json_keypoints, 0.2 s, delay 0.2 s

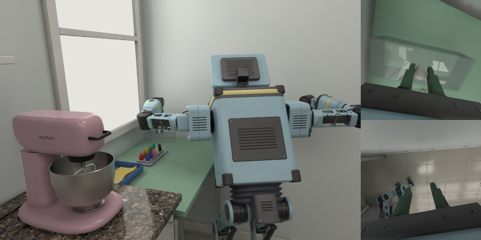R 262 -434 116, 0 0 -100, -25 -97 0, 42. L 566 457 91, 1 0 -100, -27 -96 0, 27. Base. Camera -1231 402 609, 97 -5 -24, -6 -100 -3
{"right": {"points": [262.3, -433.1, 236.3, 269.5, -403.4, 116.1, 254.1, -463.7, 116.4]}, "left": {"points": [564.8, 457.8, 211.4, 559.3, 434.9, 91.4, 572.1, 479.9, 91.4]}, "base": [0.0, 0.0, 0.000]}

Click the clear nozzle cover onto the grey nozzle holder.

{"right": {"points": [262.3, -433.3, 236.2, 269.5, -403.5, 116.1, 254.0, -463.8, 116.3]}, "left": {"points": [562.2, 457.4, 257.2, 560.5, 446.9, 137.2, 566.0, 467.1, 137.2]}}
